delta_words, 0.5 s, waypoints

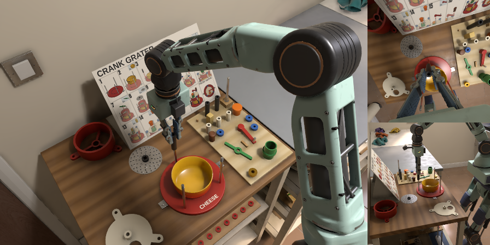R -67 715 548, 0 100 -1, 80 1 60, 17. Base. Camera 889, -4 77 64, 100 5 0

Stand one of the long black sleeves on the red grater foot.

R down 76 tipaway 0 close 5 B500499500
